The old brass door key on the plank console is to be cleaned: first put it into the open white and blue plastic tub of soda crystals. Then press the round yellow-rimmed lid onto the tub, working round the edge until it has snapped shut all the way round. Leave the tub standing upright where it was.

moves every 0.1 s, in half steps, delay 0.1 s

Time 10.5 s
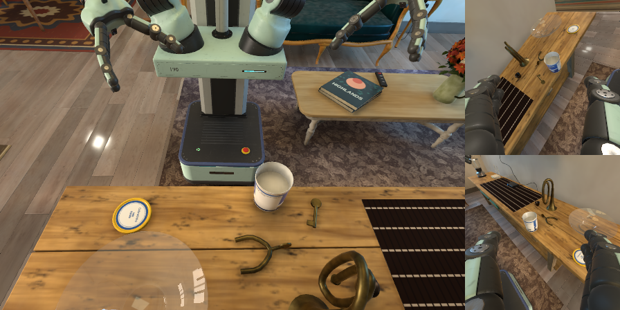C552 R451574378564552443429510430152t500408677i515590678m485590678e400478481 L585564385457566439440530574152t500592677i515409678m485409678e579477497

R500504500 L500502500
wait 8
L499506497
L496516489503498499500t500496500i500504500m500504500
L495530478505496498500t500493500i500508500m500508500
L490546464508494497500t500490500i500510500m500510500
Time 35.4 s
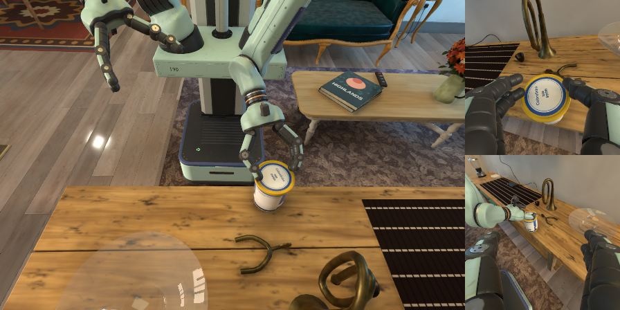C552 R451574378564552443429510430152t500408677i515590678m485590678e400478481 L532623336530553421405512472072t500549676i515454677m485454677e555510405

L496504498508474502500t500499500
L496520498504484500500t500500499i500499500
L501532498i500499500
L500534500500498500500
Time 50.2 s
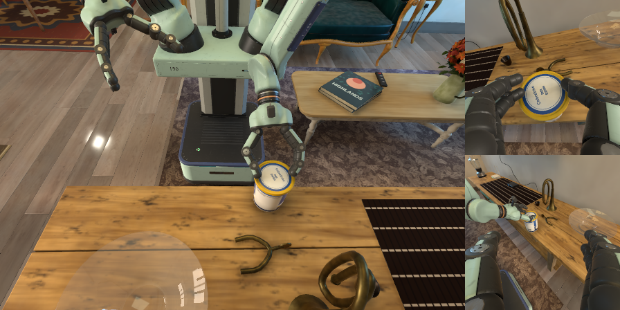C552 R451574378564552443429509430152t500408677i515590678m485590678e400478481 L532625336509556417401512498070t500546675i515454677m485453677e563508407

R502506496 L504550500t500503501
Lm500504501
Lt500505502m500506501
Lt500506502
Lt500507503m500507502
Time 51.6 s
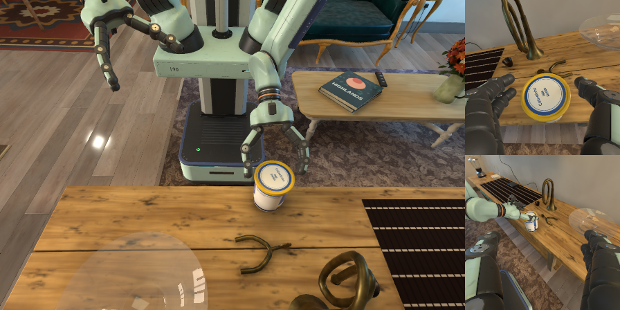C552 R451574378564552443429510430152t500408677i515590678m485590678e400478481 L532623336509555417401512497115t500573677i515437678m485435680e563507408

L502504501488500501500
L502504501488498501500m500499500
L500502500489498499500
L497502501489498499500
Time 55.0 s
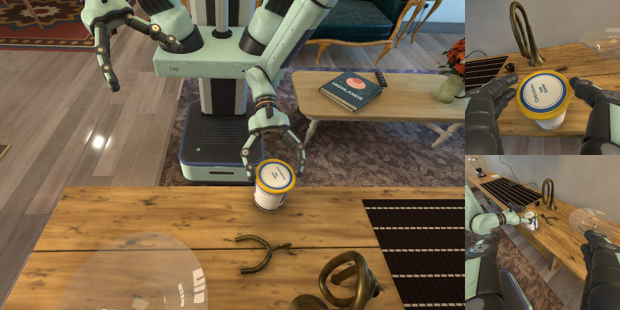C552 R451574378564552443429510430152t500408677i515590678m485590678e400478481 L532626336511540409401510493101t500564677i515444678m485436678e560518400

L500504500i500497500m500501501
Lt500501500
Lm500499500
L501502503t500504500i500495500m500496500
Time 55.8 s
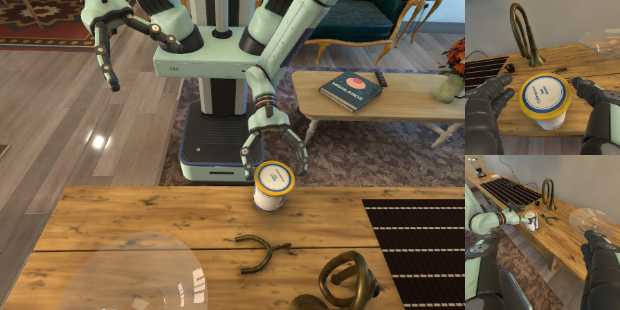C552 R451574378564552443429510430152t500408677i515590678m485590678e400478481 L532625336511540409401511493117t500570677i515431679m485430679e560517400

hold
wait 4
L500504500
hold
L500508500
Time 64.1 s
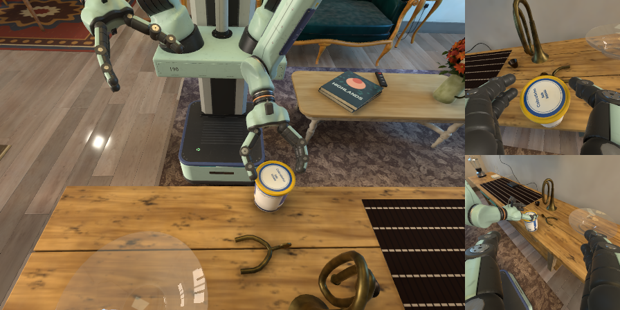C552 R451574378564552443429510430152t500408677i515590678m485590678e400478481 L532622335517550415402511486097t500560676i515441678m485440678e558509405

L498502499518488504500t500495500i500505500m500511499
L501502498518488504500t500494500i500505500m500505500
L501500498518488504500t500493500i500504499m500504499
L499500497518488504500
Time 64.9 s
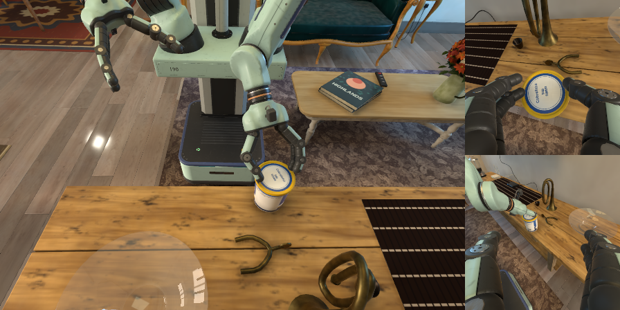C552 R451574378564552443429510430152t500408677i515590678m485590678e400478481 L533622335527570434405510472074t500550676i515453678m485454677e556503411

L499512497509492504500t500499499i500500499m500499500
L500522500
L500530500
L502536501m500499500
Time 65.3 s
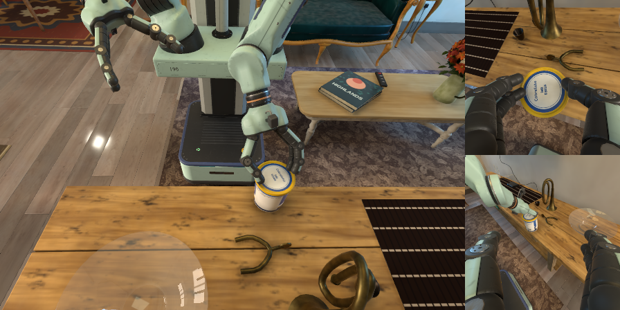C552 R451574378564552443429510430152t500408677i515590678m485590678e400478481 L533624335529576442406510467070t500547676i515455677m485456677e555503410

L504548502t500502500
L505556503
L507562503t500504501m500503501e506528478
L509566504t500506502m500504502
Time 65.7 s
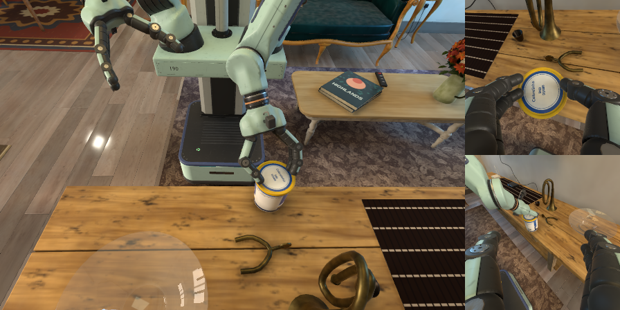C552 R451574378564552443429509430152t500408677i515590678m485590678e400478480 L532625334529575440406510467068t500544674i515455677m485451676e554504409

R503506495 L502508496500500500500t500506502i500500499m500507502
Lt500507502m500508502
L499510493t500506501m500507501
Lt500500499m500506500
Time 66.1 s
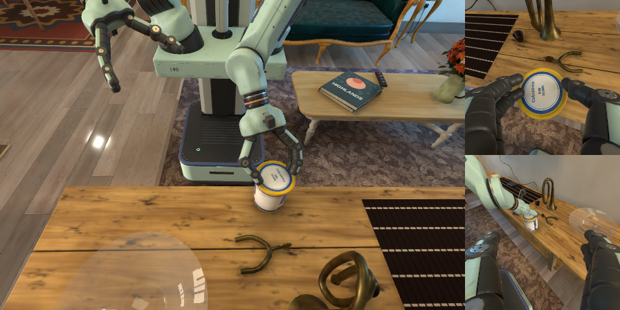C552 R451575378564552443429510430152t500408677i515590678m485590678e400478481 L532624334529574440406510467070t500546675i515455677m485453677e554504409

Lt500498499
R501504498
L500506500m500507500
L502504501t500499500
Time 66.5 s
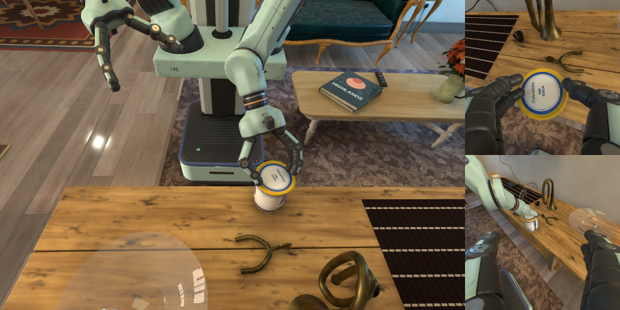C552 R451574378564552443430510430152t500408677i515590678m485590678e400478481 L532625334530574440406511467071t500548675i515455676m485453676e554505409

Lm500507499
L500496500
L500490500499502502500
L502490501501512503500m500499500
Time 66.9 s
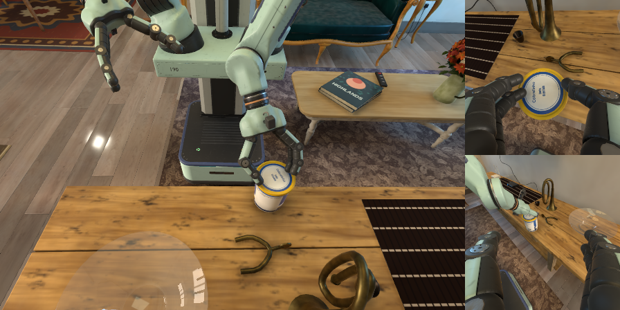C552 R451574378564552443429510430152t500408677i515590678m485590678e400478481 L532624334530574440406511467068t500547675i515455676m485459676e554504410

L504498502503526504500m500496500
L504502502504534502500m500495500
L505502503504534502500
L504502502504534502500
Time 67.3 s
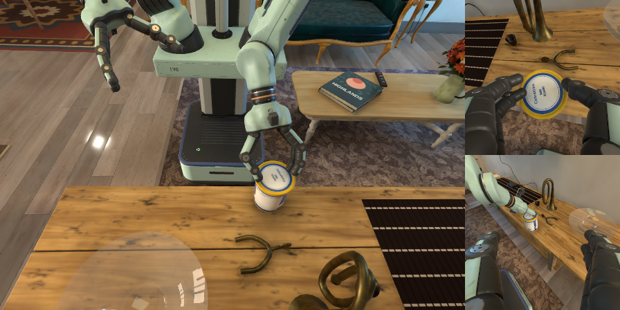C552 R451574378564552443430510430152t500408677i515590678m485590678e400478481 L532623334521575438403510479068t500547675i515455676m485458676e561502413

L504502502504536502500
L505504503504536502500
L505504503504534502500
L505504503504534502500
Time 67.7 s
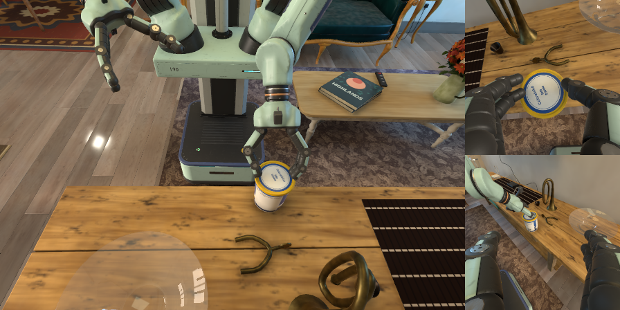C552 R451574378564552443430510430152t500408677i515590678m485590678e400478481 L532623334502577437401510508069t500547675i515455676m485455676e571501416

L504502502504534502500
L504502500504534502500
L504502500504534500500
L504504500504534500500
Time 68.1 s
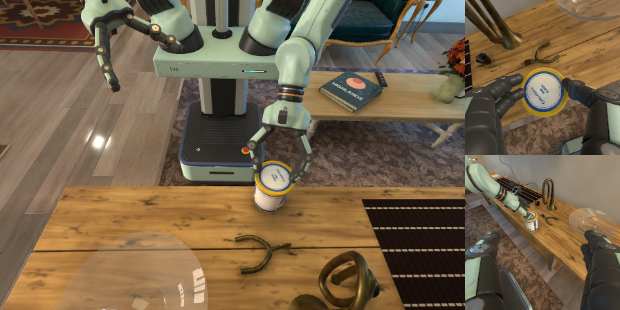C552 R451574378564552443430510430152t500408677i515590678m485590678e400478481 L532623335489579439405509529069t500547675i515455676m485455676e578500419

L502504501503534499500
L504504500503534499500
L504504502504534500500
L502514501503522499500
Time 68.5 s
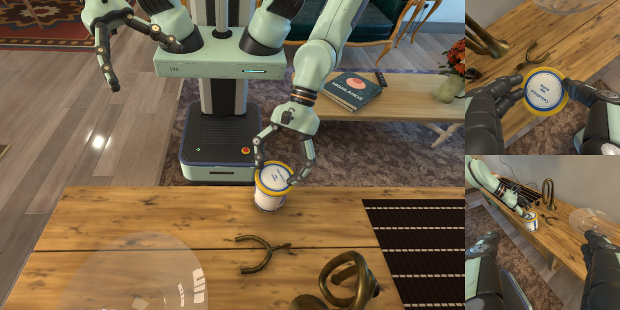C552 R451574378564552443429510430152t500408677i515590678m485590678e400478481 L533623335473581447417509555069t500547675i515455676m485455676e581500421

L500528500
L500536500
L502540501
L502548501m500500501
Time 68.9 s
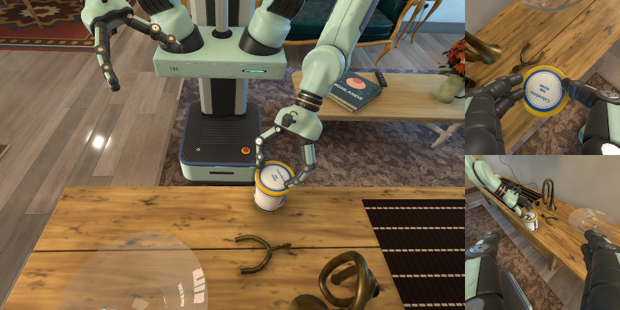C552 R451574378564552443429510430152t500408677i515590678m485590678e400478481 L533625335468581451423509564069t500546674i515455676m485455675e583502419

L502554501
hold
Lm500502503
L504538500t500501502
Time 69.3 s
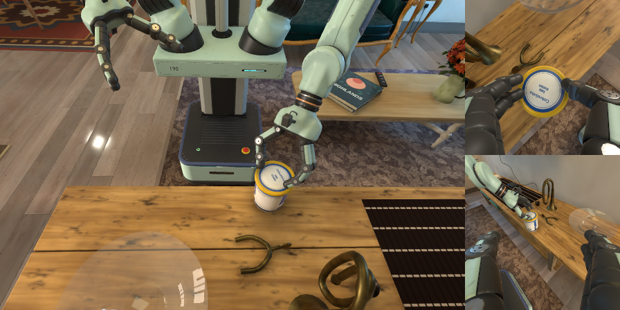C552 R451574378564552443430509430152t500408677i515590678m485590678e400478480 L532625335468580450423509564069t500546673i515455676m485453674e584504419

L504520500m500502504
L504504500t500501502m500502503
L502492501502502501500m500501503
L500490500502512501500
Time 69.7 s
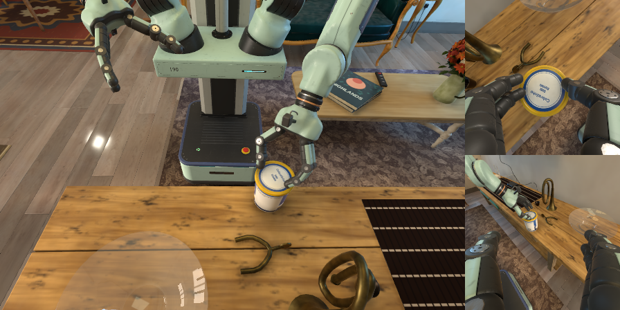C552 R451575378564552443429510430152t500408677i515590678m485590678e400478481 L533624335468581451423509563069t500547675i515455676m485455676e581502420

L503494499500524500500t500500499m500500499
L503502499500532500500
L503504499499534502500m500499498
L501502498499534502500
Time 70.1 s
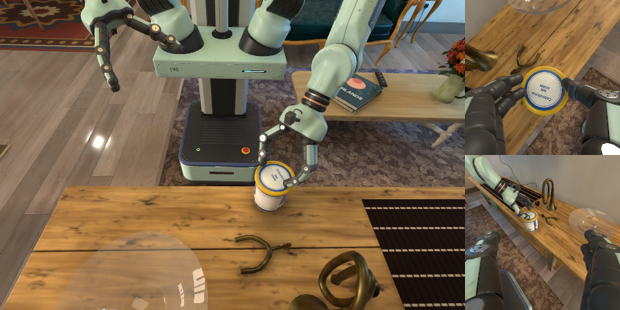C552 R451574378564552443430510430152t500408677i515590678m485590678e400478481 L533623335463581455431508572069t500547675i515455676m485456677e582501420

L500502500500534500500e502506492
L500504500500534500500
L501504498500534500500
L503504499500534500500
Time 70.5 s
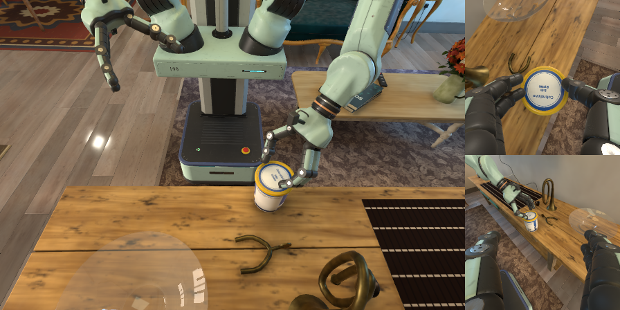C552 R451574378564552443429510430152t500408677i515590678m485590678e400478481 L533623335453581466452508587070t500547674i515455676m485455676e584504418

L503502499500534500500
L501502498500534500500
L501502498499534502500
L501504498499534502500
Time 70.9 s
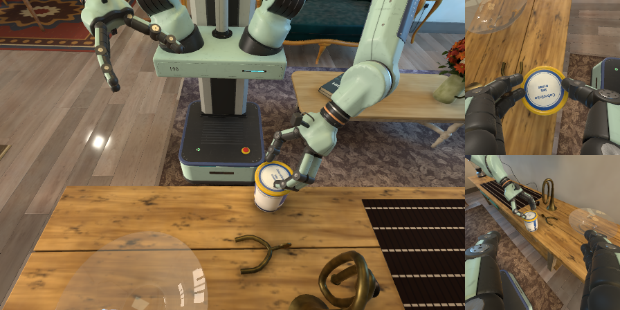C552 R451574378564552443429510430152t500408677i515590678m485590678e400478481 L533623335445581480479509597070t500547674i515455676m485455676e585509414

L501504498500534500500
L501504498500534500500
L499504497500532500500
L498514499500520500500
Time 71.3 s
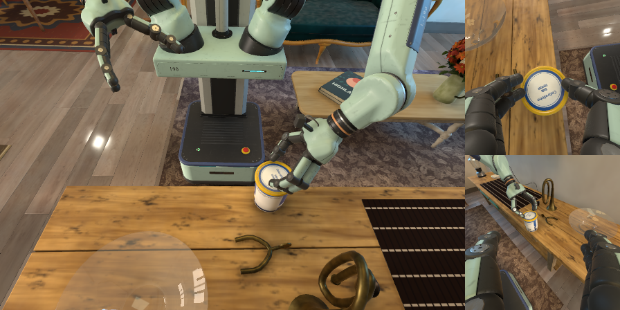C552 R451574378564552443429510430152t500408677i515590678m485590678e400478481 L533623335442581493501509600070t500547674i515455676m485455676e585515409

L498526499
L500534500
L502540501t500499500
L502548501t500499501
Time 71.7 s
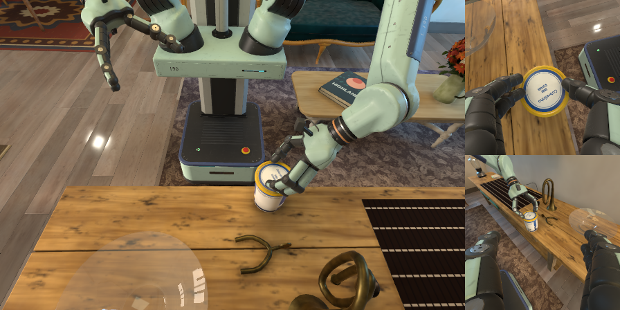C552 R451574378564552443429509430152t500408677i515590678m485590678e400478480 L533624335441581500513509599070t500547674i515455676m485455675e585519406

L502554501
L502556501m500500502
L502554501
L502536501t500498502
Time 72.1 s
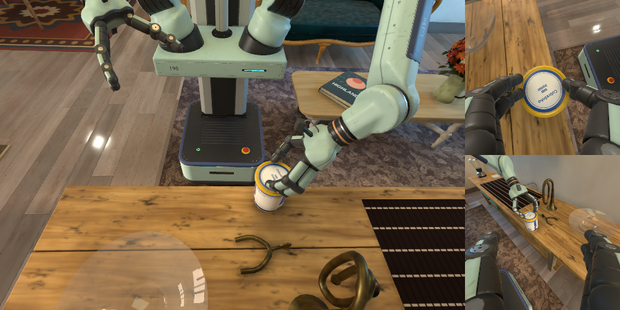C552 R451574378564552443430509430152t500408677i515590678m485590678e400478480 L533625335441581501513509599070t500547673i515455676m485455674e585519406

L504516502
L502500501t500498502m500501503
L502486501
L500484500
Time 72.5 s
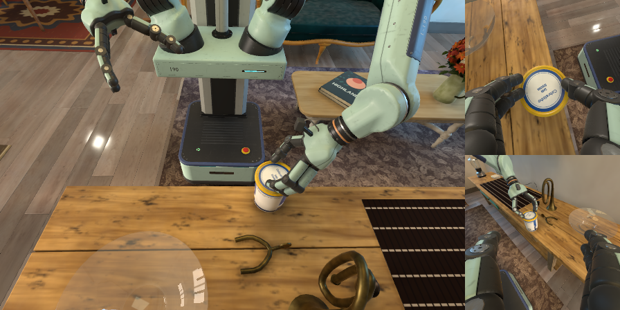C552 R451575378564552443429510430152t500408677i515590678m485590678e400478481 L533624335442581501513509599069t500546675i515455676m485455676e585518407

L500490500t500501499m500500499
hold
hold
R506526496498496499500t500501500i500499500m500499500 L500502500500500504500t500502502i500498502m500498502
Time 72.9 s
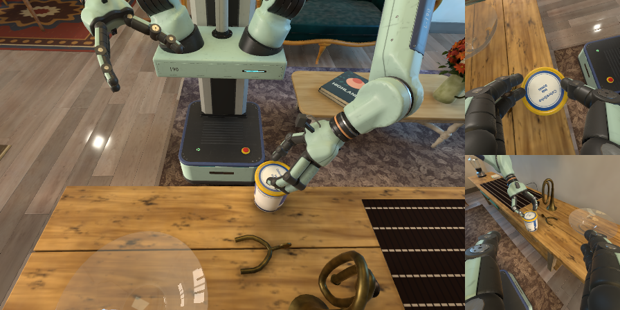C552 R451574378564552443429510430152t500408677i515590678m485590678e400478481 L533622335441581500513509599068t500546675i515455676m485455676e585516408

R513550491495492496500t500505500i500495500m500495500 L500504500500500509500t500506502i500495502m500495502
R521568483492488494500t500508500i500492500m500492500 L503506499501500512500t500509502i500492502m500492502
R523574480488484492500t500510500i500491500m500491500 L503504499500500513500t500510500i500490500m500490500
R525576479488482492500t500510500i500491500m500491500 L503504499500498513500t500511500i500489500m500489500
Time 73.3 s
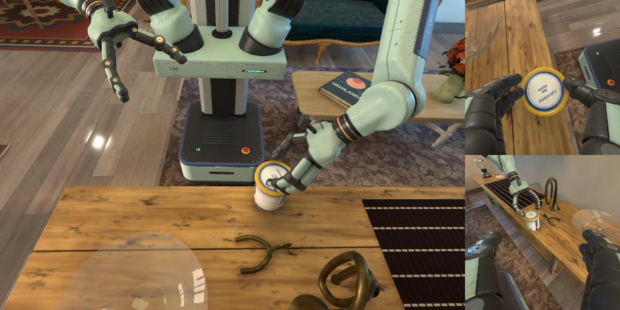C552 R453581376567549445433509427152t500412677i515586679m485586679e398480468 L533622335438579500512510599076t500550676i515451678m485452678e587519408

R528576478489482490500t500506502i500496501m500496501 L501506498501498512500t500511500i500489500m500488500
R531572477489482490500t500495499i500501499m500501499 L500504500499500511500t500511500i500489500m500488500
R532570475489482490500t500497499i500499499m500499499 L502504501499500511500t500511500i500489500m500488500
R537570473489484490500t500501499i500498499m500498499 L502504501501500512500t500508500i500492500
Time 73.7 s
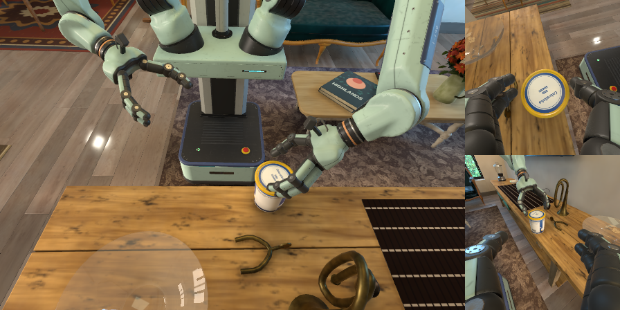C552 R460598371578540452445506417135t500421678i515578679m485578679e395491440 L533622335431572500511510599106t500565677i515437678m485436679e591522407

R540572472490484489500t500504500i500499500m500499500 L503504499500500513500
R545574470490484489500t500516502i500489502m500489502 L502504501500500513500
R551576466489484490500t500501500i500499500m500499500 L502504501502498514500
R561576464491486491500t500502500i500497500m500497500 L503504499501498516500
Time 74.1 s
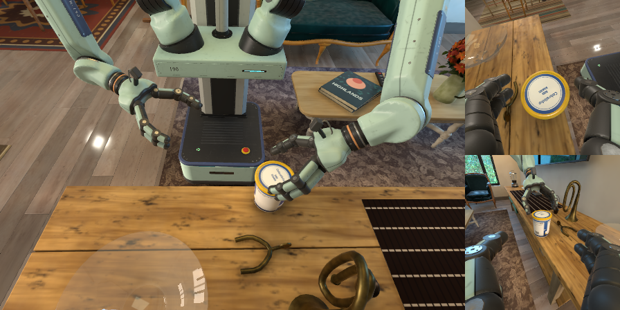C552 R469612365587530460457503410128t500424677i515575679m485575679e392510418 L534622335425566500510511599121t500573677i515429678m485429679e595526407

R566576462493488492500t500495499i500504499m500504499 L503506499501500516500
R573570461 L502506501501500516500
R576566460499498497500t500498499 L502504501501498516500
R580560462500500500500 L503504499501498516500
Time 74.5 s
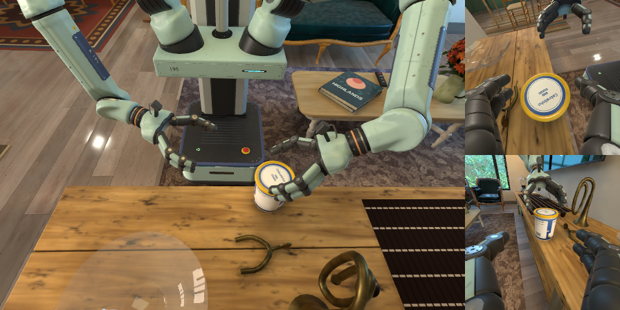C552 R483628357591522466466500406127t500424677i515574678m485574678e396530401 L534623335418557500508511599122t500573677i515429678m485429679e599532407

R582556461i500501500m500501500 L503506499501500516500
R587550461 L502504501501500516500
R589546460 L502504501500500515500
R588540462 L501504498500500515500
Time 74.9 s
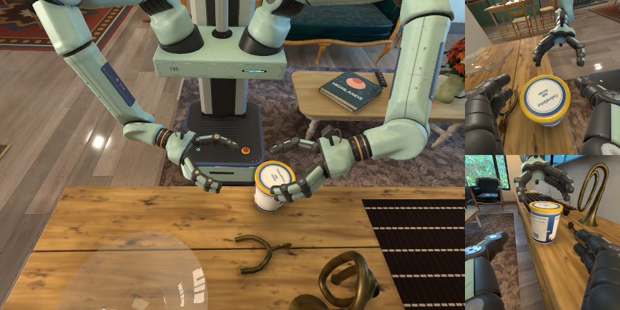C552 R501640349592522467466500406129t500424677i515575678m485575678e408544391 L534623335412547500506510599122t500573677i515429678m485429679e603538406

R586534463 L502508501500498513500
R579528468 L502514501
R570520473 L500522500501500503500
R559516477 L498530499
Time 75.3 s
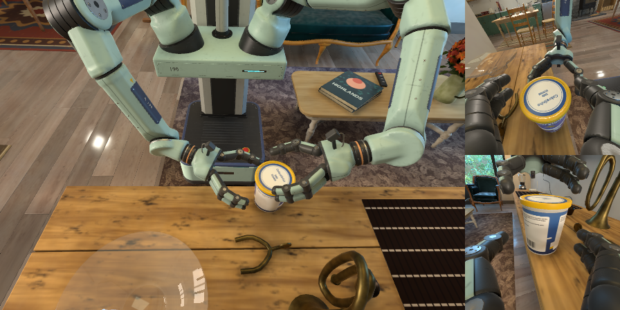C552 R517647341592522467466500406129t500423677i515575678m485575678e421554386 L535623335408540499504511599122t500573677i515429678m485429679e606544406

R551512482 L500532500
R537508486 L499526502
R527506490 L500518500
R514504493
